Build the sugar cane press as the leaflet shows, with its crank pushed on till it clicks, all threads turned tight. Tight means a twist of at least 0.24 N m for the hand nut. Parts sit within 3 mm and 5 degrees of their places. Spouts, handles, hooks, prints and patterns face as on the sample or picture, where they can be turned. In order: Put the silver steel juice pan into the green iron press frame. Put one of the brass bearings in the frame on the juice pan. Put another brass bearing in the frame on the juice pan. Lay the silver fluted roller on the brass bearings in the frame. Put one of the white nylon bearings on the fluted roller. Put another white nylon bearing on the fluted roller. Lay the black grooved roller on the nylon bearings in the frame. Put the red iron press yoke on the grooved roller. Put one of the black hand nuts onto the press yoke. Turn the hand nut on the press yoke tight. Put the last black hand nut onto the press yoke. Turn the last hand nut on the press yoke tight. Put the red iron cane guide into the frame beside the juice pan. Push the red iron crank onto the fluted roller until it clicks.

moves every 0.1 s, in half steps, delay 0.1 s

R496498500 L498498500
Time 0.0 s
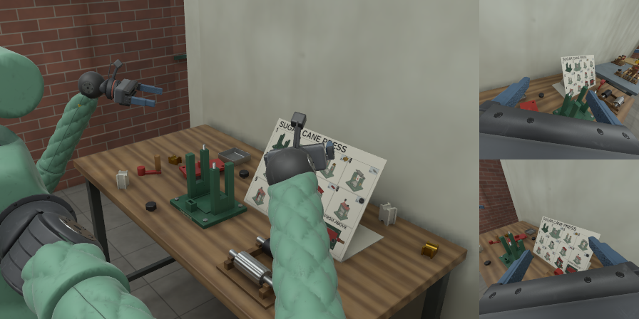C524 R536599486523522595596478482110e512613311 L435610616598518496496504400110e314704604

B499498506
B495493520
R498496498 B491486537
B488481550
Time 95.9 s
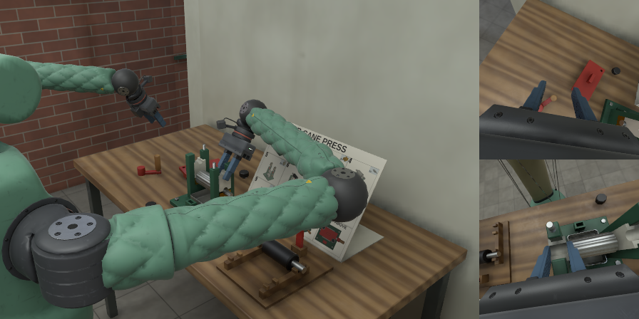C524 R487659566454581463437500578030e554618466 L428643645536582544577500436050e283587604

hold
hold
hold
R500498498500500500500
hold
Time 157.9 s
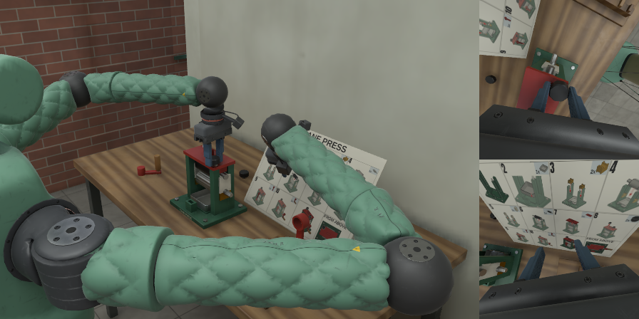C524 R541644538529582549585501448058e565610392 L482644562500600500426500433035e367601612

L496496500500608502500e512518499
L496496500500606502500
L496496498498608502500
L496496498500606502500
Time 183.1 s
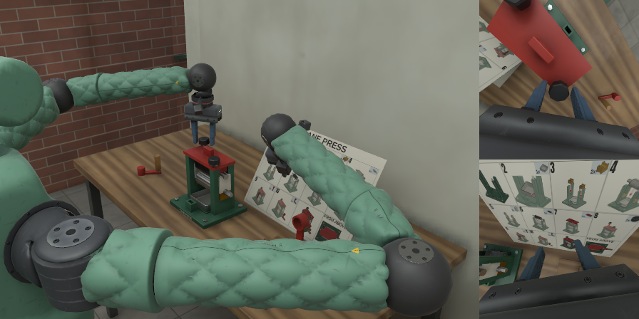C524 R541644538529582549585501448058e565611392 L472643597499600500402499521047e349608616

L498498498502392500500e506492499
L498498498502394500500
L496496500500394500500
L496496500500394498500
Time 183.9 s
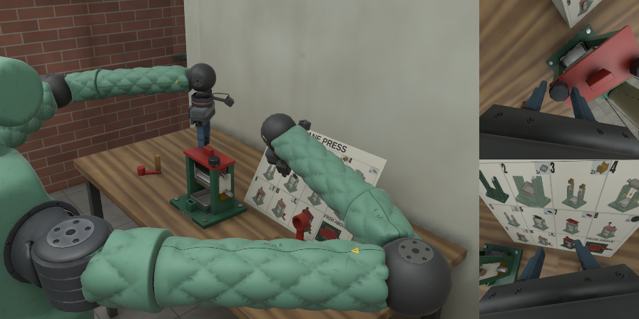C524 R541643538529582549585501448058e565611392 L473643597500600500486500401047e348603616

L498498500500390500500
L498498500500394500500e510488497
L496498500500394500500
L496496500502392500500
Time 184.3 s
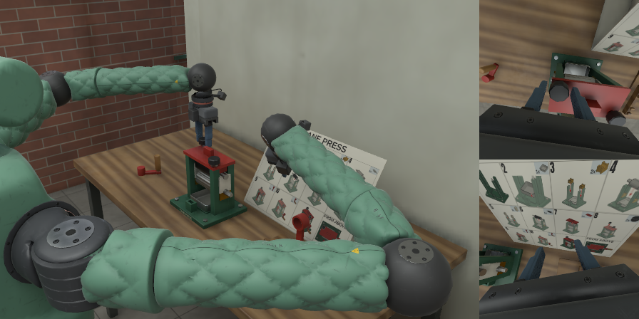C524 R541644538529582549585501448058e565611392 L473643597500600500564500423047e348600615

L496498500500392500500
L498496500500392500500
L498496500500394500500
L498496498500394500500e512488497
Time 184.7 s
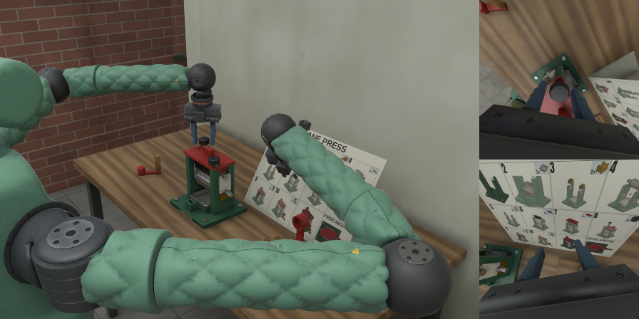C524 R541643538529582549585501448058e565611392 L472643597500600500600500495047e347598615

L496498498500394500500
L496496500500394500482
L496498500500424500500
L498498500500474500500
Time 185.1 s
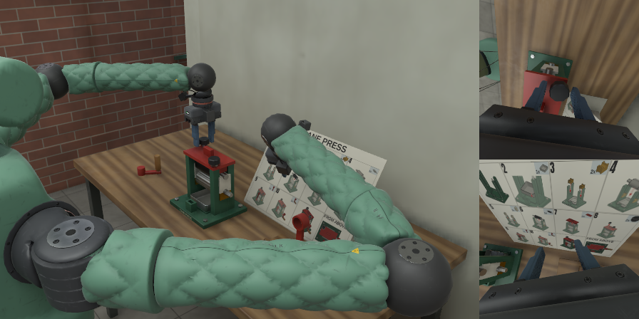C524 R541643537529582549585501448058e565611392 L472643597500600500572500569047e347595615

L498498500500512500500
L498498500500534500500
L498498500500560500500
L498498500500588500500e512514501
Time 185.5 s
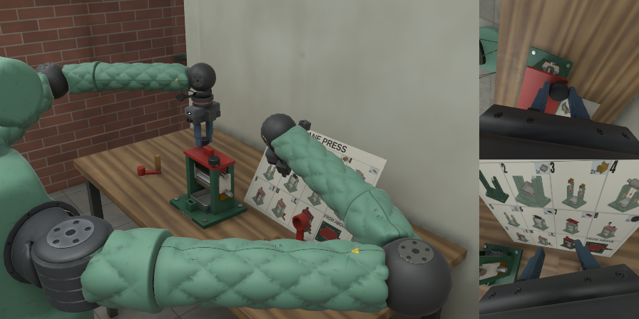C524 R541643538529582549585501448058e565611392 L472643597500600500572501569035e347595615

L498498500500606500490
L498498500500608500500
L496498500500608500500
L496498498500608500500
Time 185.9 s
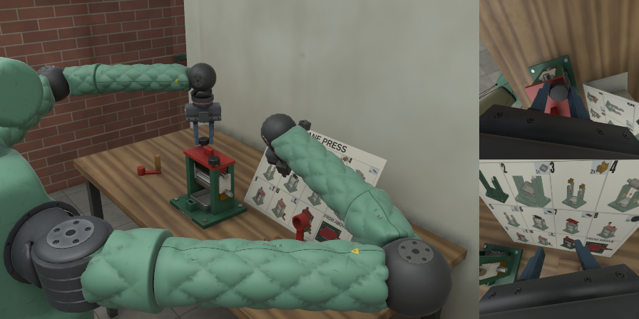C524 R541644538529582549585501448058e565611392 L473643597499600500600501503035e348598615

L496498498498606500500e512516501
L496498498498606500500
L496498500500606500500
L496498500500606500500
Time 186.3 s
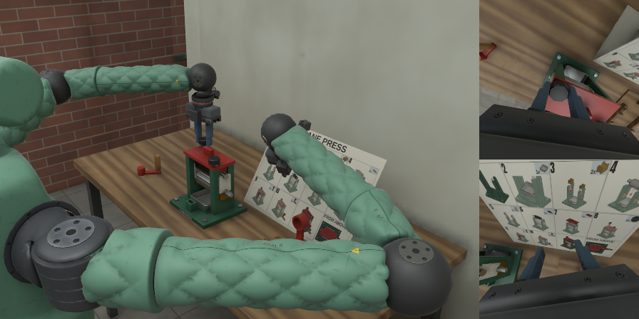C524 R541643538529582549585501448058e565611392 L473643597499600500570500429035e348600615

L496498500498608500500e510516501
L496498500498608500500
L496498500498608500500
L496498500498606500500
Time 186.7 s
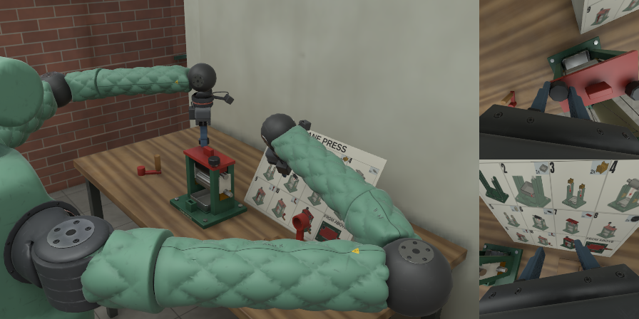C524 R541643537529582549585501448058e565611392 L473643597499600500495500400035e348603616

L496498500498606500500
L496498500498608500500e514510500
L496498500498608500500
L496498500498606500500
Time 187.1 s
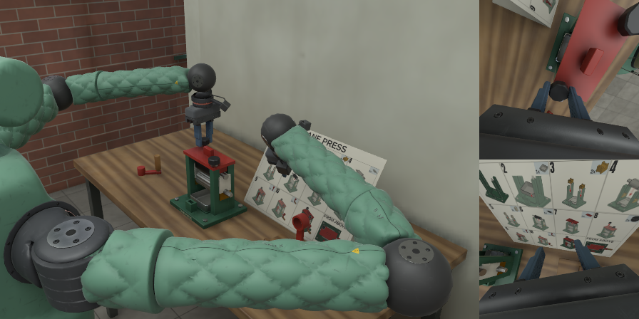C524 R541644538529582549585501448058e565611392 L473643597500600500424500435035e348605616

L496498500498608502500
L496498500500604502500
L496498500500606500500
L496498500500606500500e512508499
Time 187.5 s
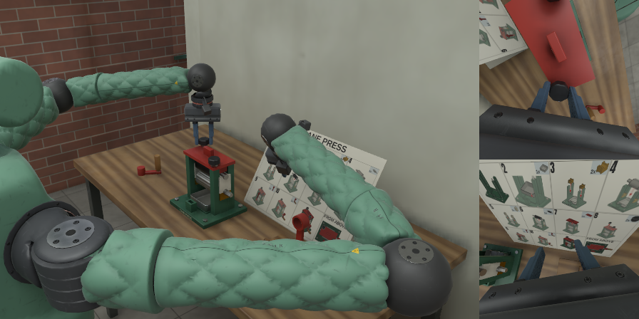C524 R541643538529582549585501448058e565611392 L473643597500600500401500511035e349608616

L496498500500608502500
L498498500500608500500
L498498500500606500500
L498498500500606500500
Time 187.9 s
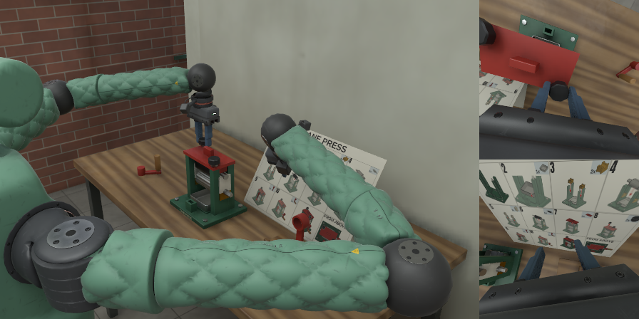C524 R541644538529582549585501448058e565611392 L472643597500600500440500580035e349609616

L498498500500574500500
L498498500500532500500
hold
hold
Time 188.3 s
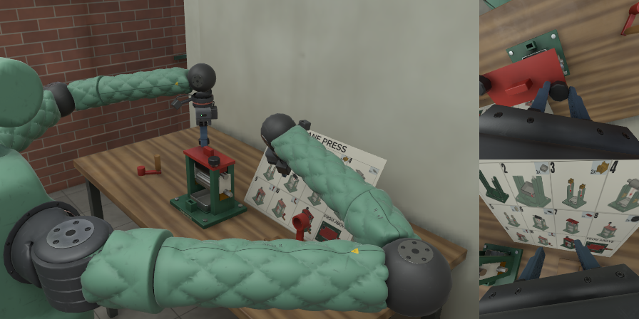C524 R541643538529582549585501448058e565611392 L472643597500600500490500599035e350611616

L498498500500498500512
hold
hold
hold
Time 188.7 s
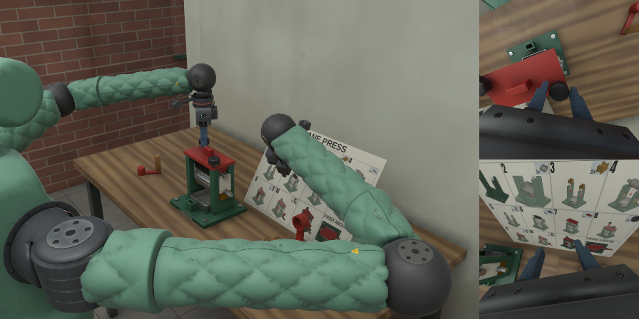C524 R541644538529582549585501448058e565611392 L473643597499600500490500599047e350611616

L496496500
L496496500500488500500e508494499
L496496500500472500500
L496496500500444500500
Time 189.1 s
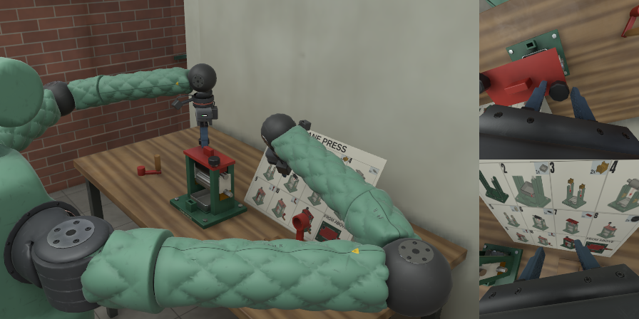C524 R541643538529582549585501448058e565611392 L473643597499600500483500599047e350610616

L496498498500412500500
L498498500502396500500
L498498500502392500500
L498498500500392500500
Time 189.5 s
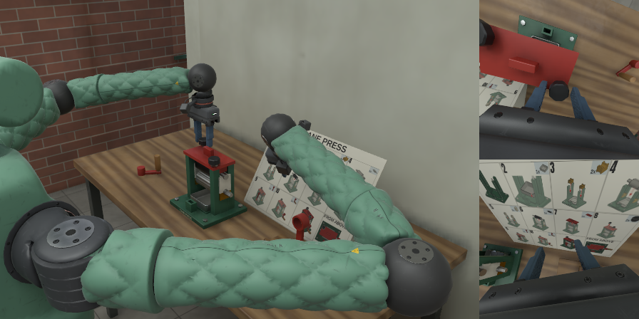C524 R541644538529582549585501448058e565611392 L473643597499600500426499567047e349609616

L496496500500392498500e508496499
L496496500500390498500
L496496498500392500500
L496498498500392500500
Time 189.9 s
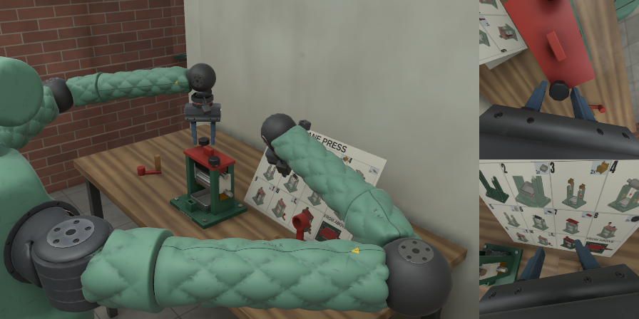C524 R541643538529582549585501448058e565611392 L472643597500600500400500491047e349607616

L498498500500392500500e506492499
L498498500500392500500
L498496498502392500500
L496496498502390500500
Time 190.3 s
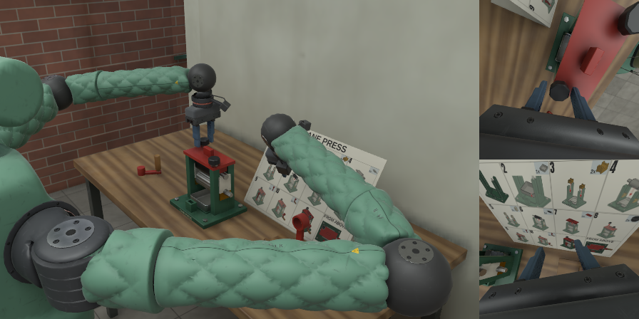C524 R541644538529582549585501448058e565611392 L473643597500600500439499421047e348605616

L496496500500392500500
L498498500500392500500e506492499
L498498500500394500500
L496496500500392500500
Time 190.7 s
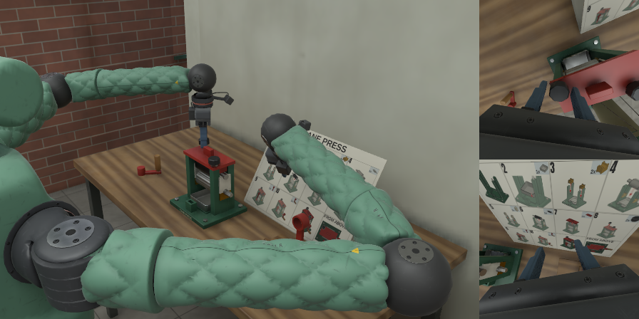C524 R541643538529582549585501448058e565611392 L473643597499600500517500401047e348603616

L496498500500394500500
L498496500502392500500
L498496500502394500500e512490497
L498496498500390500500
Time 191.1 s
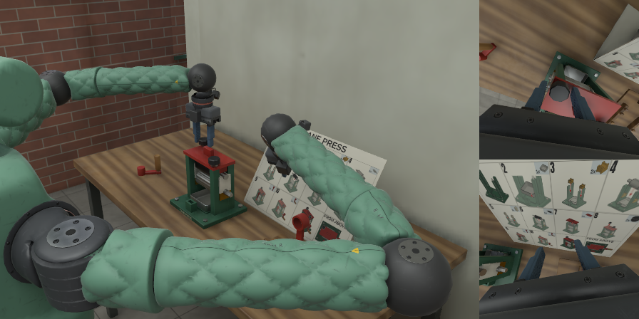C524 R541644538529582549585501448058e565611392 L473643597499600500584500445047e348601616

L496496498500394500500
L496498500500392500500
L496498500500390500500e510488497
L498498500500394500500
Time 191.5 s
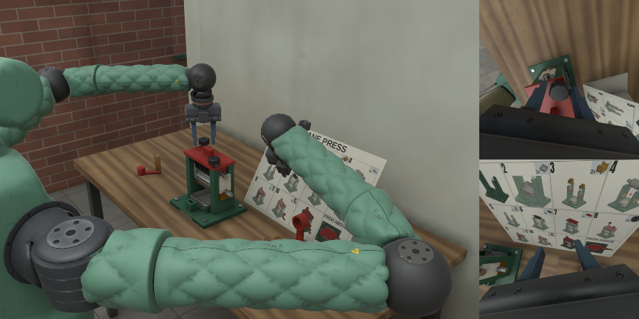C524 R541643538529582549585501448058e565611392 L472644597500600499597501524047e348598615

L498496500502394500482
L496496500502428500500
hold
L496498500500510500500
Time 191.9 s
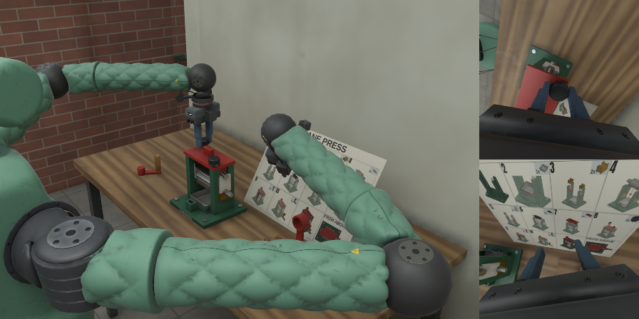C524 R541644538529582549585501448058e565611392 L473643597500600500564500577035e347595615

L496498500500532500500
L498498500500560500500
L498498500498590500490
L496498500498602500500e514516502
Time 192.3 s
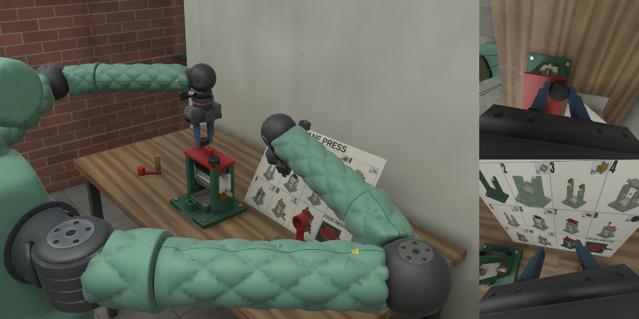C524 R541643538529582549585501448058e565611392 L473643597500600500586500551035e347596615

L496498500500606500500
L496498500500606500500
L496498500500606500500
L496498500500606500500
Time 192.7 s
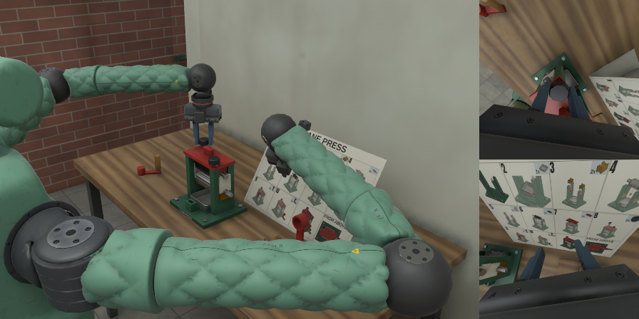C524 R541644538529582549585501448058e565611392 L473643597500600500596500472035e347599615

L496498500500608500500e512518501
L496498500500608500500
L496498500500606500500
L496498500498608500500e516512500
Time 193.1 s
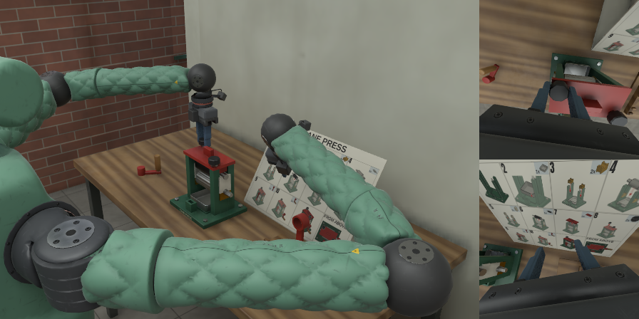C524 R541644537529582549585501448058e565611392 L473643597500600500545500411035e348602616

L496498500500606500500
L496498500500606500500
L496498500498606500500
L496498500500608500500
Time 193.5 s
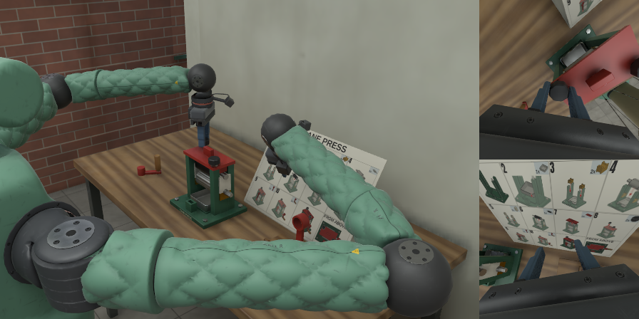C524 R541644538529582549585501448058e565611392 L473644597500600500465500406035e348604616

L496498500500606500500
L496498500498608500500e516512500
L496498500500606500500
L496498500500608500500
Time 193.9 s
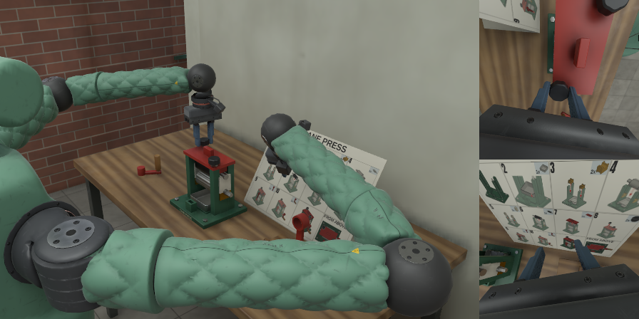C524 R541643538529582549585501448058e565611392 L473644597500600500408500461035e348606616

L496498500500606502500
L496498500500606500500
L496498500500608500500e512508499
L496498500500608502500
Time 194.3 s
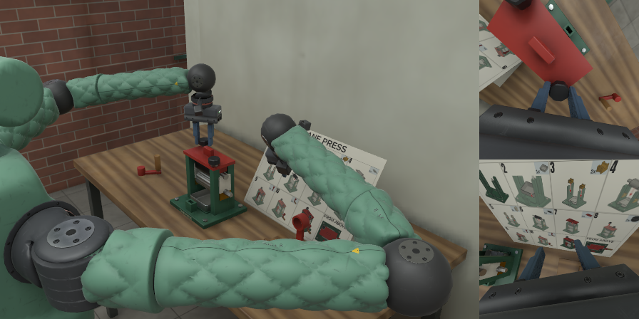C524 R541644538529582549585501448058e565611392 L473644597500600500408500540035e349609616

L496498500500606500500
L496498500500608500500
L496498500500606500500
L496498500500576500500
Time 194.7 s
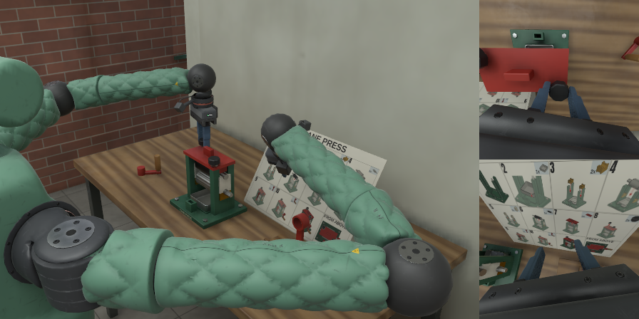C524 R541644538529582549585501448058e565611392 L473644597500600500467500594035e349610616

L496498500500530500500
hold
hold
L496498500500500500512
hold
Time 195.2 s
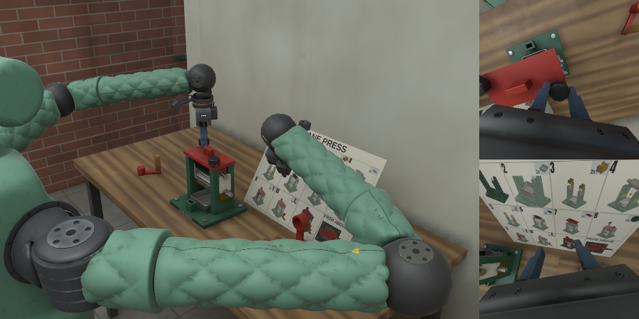C524 R541643538529582549585501448058e565611392 L473644597500600500489500599035e349611616

hold
hold
L498496498500494500500
L498496498500480500500
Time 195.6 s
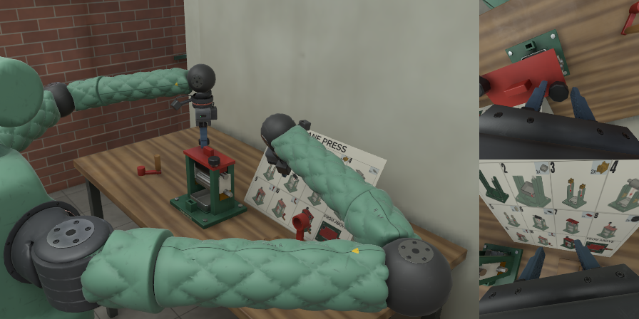C524 R541643538529582549585501448058e565611392 L472644597500600500489500599047e349611616

L498496500500460500500e508494499
L498496500500428500500
L496496500500402500500
L496500500500394500500
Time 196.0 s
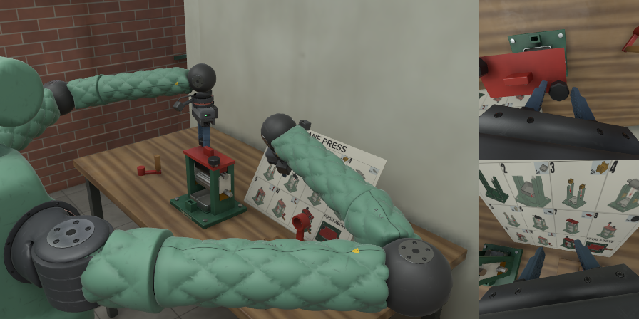C524 R541643538529582549585501448058e565611392 L473643597500600500458500591047e349609616

L498498500500392500500
L498498500500394500500
L498498500500394500500e508496499
L496496500500392500500
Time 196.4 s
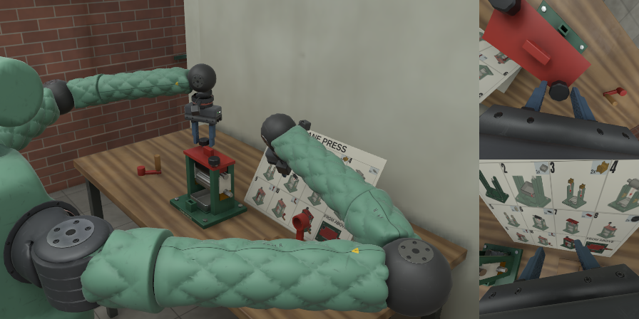C524 R541644538529582549585501448058e565611392 L473644597499600500405500532047e349609616

L496496498502392500500
L496498498502394500500
L498496500500394500500e506492499
L498496500500392500500
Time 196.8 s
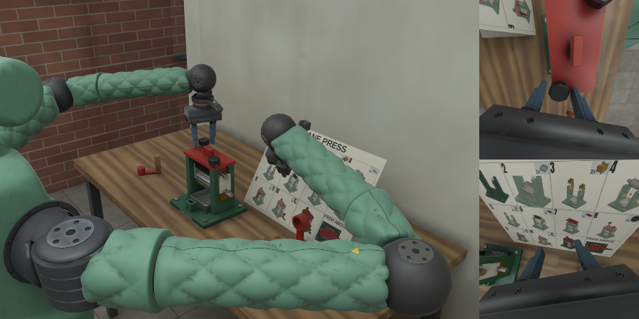C524 R541643538529582549585501448058e565611392 L473644597499600500412500452047e349607616

L498496500500392500500
L496498500500392498500
L496498500502390500500
L496496500500394500500e512488497
